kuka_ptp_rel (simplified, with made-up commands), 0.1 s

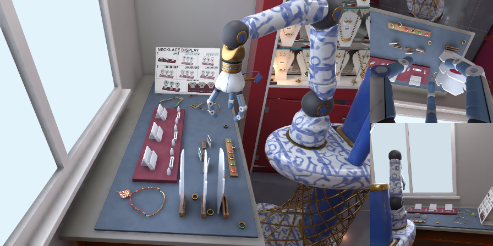R joints 1 8 23 95 -3 78 -45, 438 130 1190, -1 -1 -100, 39 92 -1, 70, tips 0 -50 147, 35 20 147, -35 20 147. Torso joints 585. Base. Camera 593 815 1602, -2 -84 -55, -100 3 -1

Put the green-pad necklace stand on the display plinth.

PTP_REL {A1 -2.30, A2 2.27, A3 0.68, A4 -1.40, A5 -1.02, A6 -0.68, A7 5.03}
GRIP(48.3)
SET_thumb({thumb_x 0.0, thumb_y 5.6, thumb_z 0.0})
SET_index({index_x -2.9, index_y -1.7, index_z 0.1})
SET_middle({middle_x 2.9, middle_y -1.7, middle_z 0.1})
